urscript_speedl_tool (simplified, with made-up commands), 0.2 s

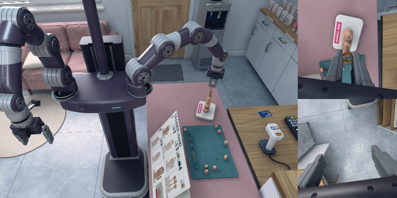R -471 695 473, 0 100 0, 100 0 4, 94. L 382 859 986, -1 100 0, 94 0 -33, 21. Base. Camera 1105, -2 70 71, 100 3 0

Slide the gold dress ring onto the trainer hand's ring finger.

right: speedl(in_tool([0.000, 0.000, 0.000, 0.00, 0.00, 0.00]), a=5)
right: rq_move(0)
left: speedl(in_tool([0.004, -0.001, 0.030, 0.00, 0.00, 0.00]), a=5)
left: rq_move(255)
set_base([0.000, 0.000, 0.00])
